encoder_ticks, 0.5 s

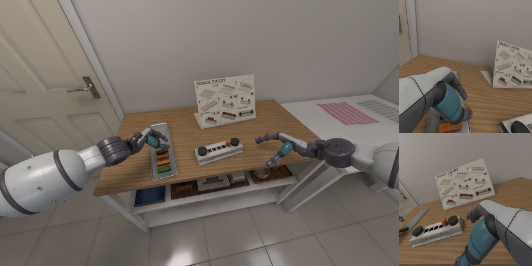R joints 112 103 -116 120 139 -9 -6, 529 -435 885, 20 74 -64, 96 -27 0, 119, tips 21 -14 152, 30 128 154, 6 130 155. L joints 88 51 -80 116 34 -37 102, 711 18 887, 4 -72 -69, -100 -7 0, 13, tips 21 -35 153, 23 -82 155, 9 -54 93. Torso joints 431. Camera 218 -22 1389, 70 -20 -68, -27 -96 0
3322,3222,732,3415,3630,1944,1977,119,21,-14,152,30,128,154,6,130,155,3047,2632,1137,3365,2430,1631,3210,13,21,-35,153,23,-82,155,9,-54,93,431

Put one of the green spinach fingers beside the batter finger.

3323,3222,731,3414,3631,1943,1977,119,21,-14,152,30,129,154,6,130,154,3019,2702,1110,3294,2479,1813,3149,13,21,-35,154,23,-81,155,9,-54,93,431
